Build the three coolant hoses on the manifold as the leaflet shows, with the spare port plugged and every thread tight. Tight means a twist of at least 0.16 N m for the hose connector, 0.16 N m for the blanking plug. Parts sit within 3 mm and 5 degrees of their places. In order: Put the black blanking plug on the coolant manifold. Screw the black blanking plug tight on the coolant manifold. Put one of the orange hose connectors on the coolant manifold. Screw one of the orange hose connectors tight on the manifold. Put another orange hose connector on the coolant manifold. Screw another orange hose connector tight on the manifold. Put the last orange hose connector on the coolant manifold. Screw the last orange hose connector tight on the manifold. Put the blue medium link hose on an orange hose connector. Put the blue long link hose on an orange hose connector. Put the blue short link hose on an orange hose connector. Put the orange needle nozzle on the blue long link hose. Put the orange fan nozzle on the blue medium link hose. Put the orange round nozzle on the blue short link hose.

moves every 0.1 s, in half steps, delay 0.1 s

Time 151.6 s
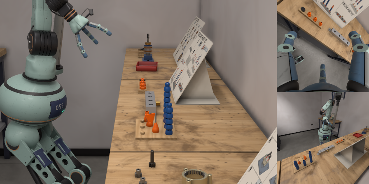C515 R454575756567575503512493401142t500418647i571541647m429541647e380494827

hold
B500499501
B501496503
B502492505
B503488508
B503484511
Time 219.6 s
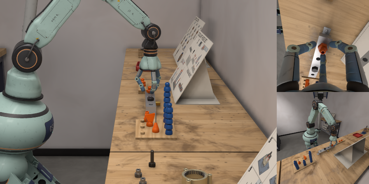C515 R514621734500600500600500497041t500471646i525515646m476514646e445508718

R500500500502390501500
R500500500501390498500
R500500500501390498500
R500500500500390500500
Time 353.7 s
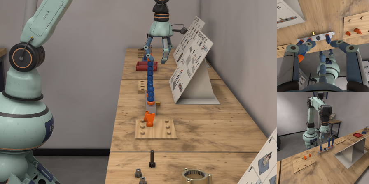C515 R523584688499600500432500427047t500469646i527516646m472516647e440504701

R495564402499504497500
R495566402498504499500
R489566404498504499500
R479564405498504499500
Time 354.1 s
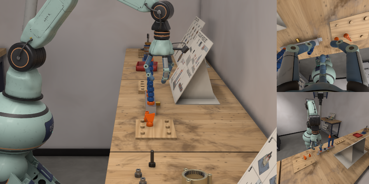C515 R522599666500600500429500429047t500469646i527516646m472516647e445509693

R467560408
R461556416500504500500
R463546431
R471534450498502499500
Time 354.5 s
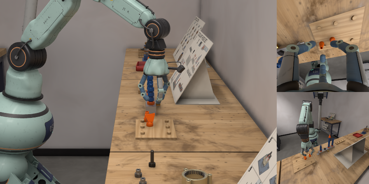C515 R515612647500600501427500431047t500469646i527516646m472516647e446512684

R481520471
R492508489
hold
hold
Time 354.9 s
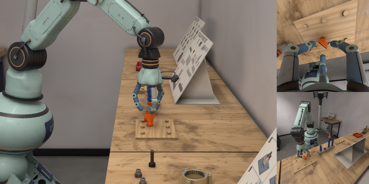C515 R511615641500600500427500432047t500469646i527516646m472516647e446513682

R500516500
R500534500
R500546500
R500550500
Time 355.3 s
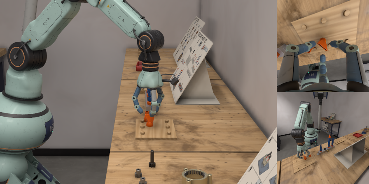C515 R511620641500600500427500432047t500469646i527516646m472516647e448515681

R500542500
R500532500
R502518501
hold
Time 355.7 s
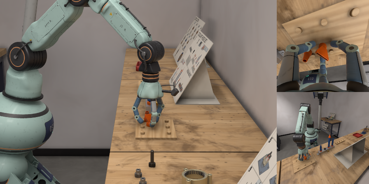C515 R511629641500600500427500432047t500469646i527516646m472516647e451518680

hold
Rt500504500i497498500m504498500
hold
Rt500504500i497498500m504498500
Rt500504500i497498500m504498500
